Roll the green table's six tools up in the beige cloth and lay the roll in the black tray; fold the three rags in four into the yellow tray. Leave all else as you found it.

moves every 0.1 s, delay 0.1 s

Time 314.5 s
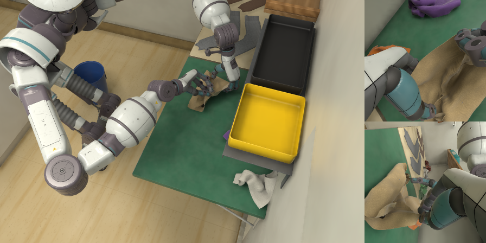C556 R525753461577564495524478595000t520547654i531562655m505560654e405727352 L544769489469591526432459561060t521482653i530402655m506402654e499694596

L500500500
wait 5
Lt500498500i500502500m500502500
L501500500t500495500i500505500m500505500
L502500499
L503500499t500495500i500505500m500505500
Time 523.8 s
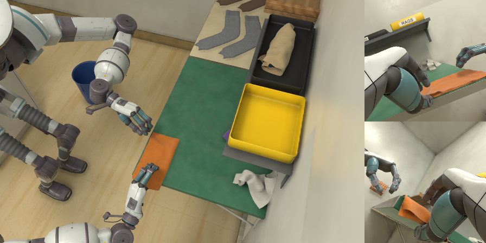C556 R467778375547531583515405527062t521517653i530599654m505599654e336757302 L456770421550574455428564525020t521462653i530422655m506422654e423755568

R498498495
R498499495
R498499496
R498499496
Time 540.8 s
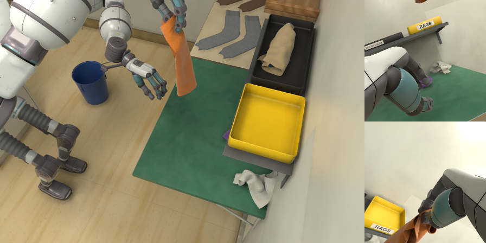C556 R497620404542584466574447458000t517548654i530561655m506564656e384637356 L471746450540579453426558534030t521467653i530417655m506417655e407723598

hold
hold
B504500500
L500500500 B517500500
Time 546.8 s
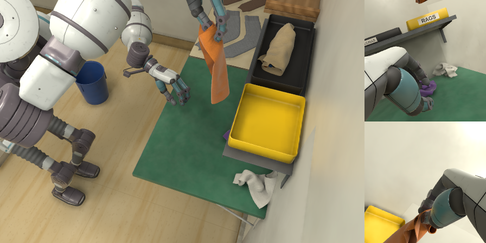C556 R520620396542584466573447458000t517548654i530561655m506564656e407637348 L494746442540579453426558534030t521467653i530417655m506417655e430723590

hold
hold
R502500499
R505500498
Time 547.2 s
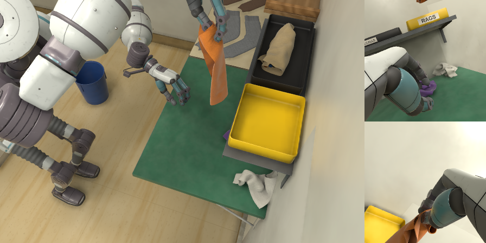C556 R521620396542584466573447458000t517548654i530561655m506564656e408637348 L494746442540579453426558534030t521467653i530417655m506417655e430723590

R509500497
R513501496
R517502495
R520502493
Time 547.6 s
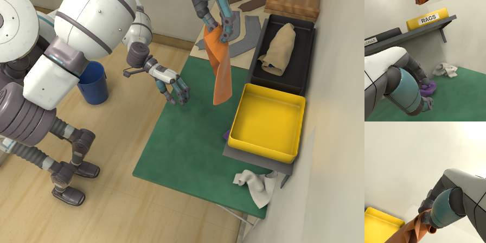C556 R526620394542584466574447458000t517548654i530561655m506564656e410638350 L494746442540579453426558534030t521467653i530417655m506417655e430723590

R521502492
R522501491e506502508
R523501492e506502510
R522501492t506519494i500489496m500491496e507503510
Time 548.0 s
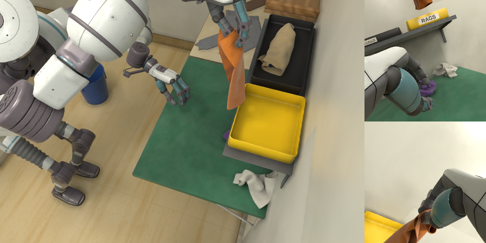C556 R535620391541585466574447458000t517548654i530561655m506564656e413640354 L494746442540579453426558534030t521467653i530417655m506417655e430723590

R522503492t506522493i499487495m501490495e508505510
R521502493t506520494i499489496m501491496e507504510
R518503494t506522493i499488495m501491495
R514502495t506520494i499489496
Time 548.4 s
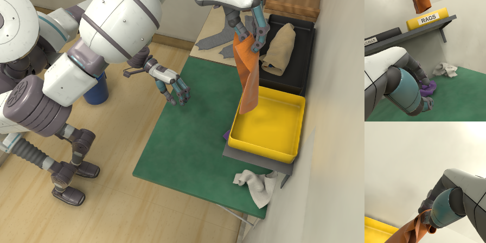C556 R543621388541585466574447458000t517548654i530561654m506564656e416641358 L494746442540579453426558534030t521467653i530417655m506417655e430723590

R510503496t506518495i499491497m501492496
R507503497t506517495
R503504499
R500506500
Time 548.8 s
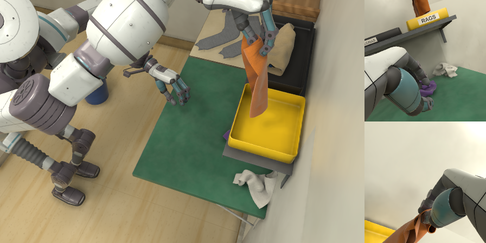C556 R547623387542584466574447458000t517548654i530562655m506564656e417643360 L494746442540579453426558534030t521467653i530417655m506417655e430723590

R499508500m500492496
R499511500
R499513500
R499515501t506516495
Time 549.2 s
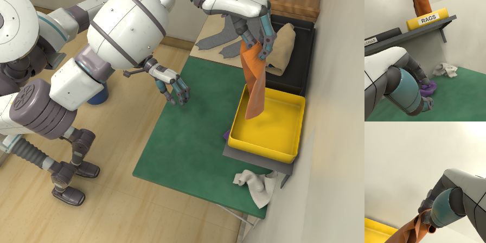C556 R546627387542584466573447458000t517548654i530562655m505564656e417645356 L494746442540579453426558534030t521467653i530417655m506417655e430723590

R499515500
R498514500e499503492
R498513500
R498511501
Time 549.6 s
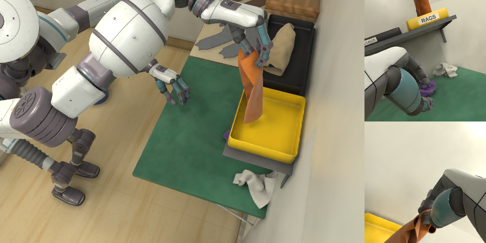C556 R546633387542584466573446458000t517548654i530562655m505564656e417647353 L494746442540579453426558534030t521467653i530417655m506417655e430723590

R500508501
R500505500500500501500
R500503500
hold
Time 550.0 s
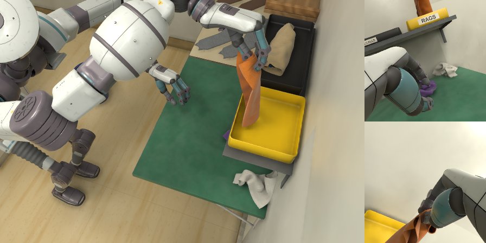C556 R545635387542584466574447458000t517548654i530562655m505564656e417648352 L494746442540579453426558534030t521467653i530417655m506417655e430723590

R500500500
hold
hold
hold
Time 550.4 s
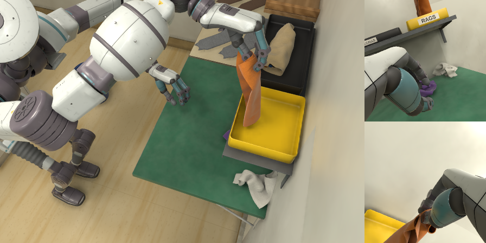C556 R545635387541584466574447458000t517548654i530562655m505564656e417648352 L494746442540579453426558534030t521467653i530417655m506417655e430723590

hold
hold
hold
hold
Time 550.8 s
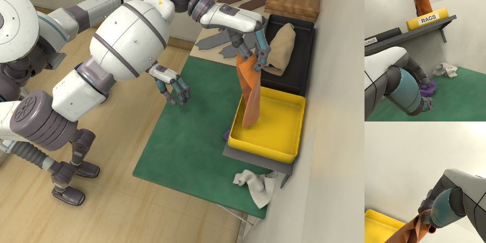C556 R545635387541584466574447458000t517548654i530562655m505564656e417648352 L494746442540579453426558534030t521467653i530417655m506417655e430723590

hold
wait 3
R498500500
R496501501
R493502501
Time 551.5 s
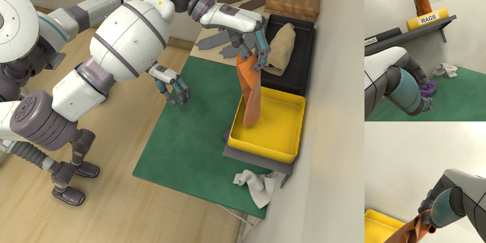C556 R545636387541584466574447458000t517548654i530562655m505564656e417648351 L494746442540579453426558534030t521467653i530417655m506417655e430723590

R492502502
R493503501
R495503502
R499504501
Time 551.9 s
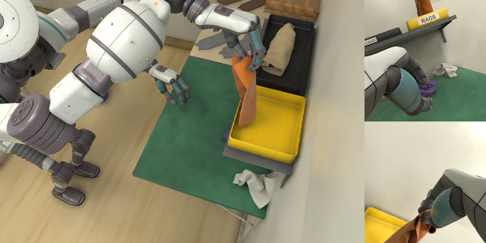C556 R542637388542584466574447458000t517548654i530562655m505564656e416649349 L494746442540579453426558534030t521467653i530417655m506417655e430723590

R501504500
R503506499
R504506498
R505506498
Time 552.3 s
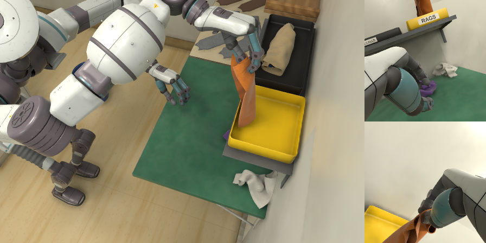C556 R543639387541585466574447458000t517548654i530562655m505564656e417650349 L494746442540579453426558534030t521467653i530417655m506417655e430723590

R507506498
R510507497e501502501
R512508496
R513508495
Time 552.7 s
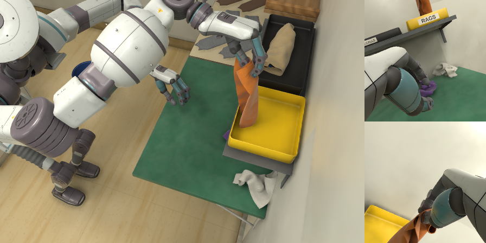C556 R546641386541584466574447458000t517548654i530562655m505564656e418651349 L494746442540579453426558534030t521467653i530417655m506417655e430723590

R513509496
R513509495
R513509495
R513510495
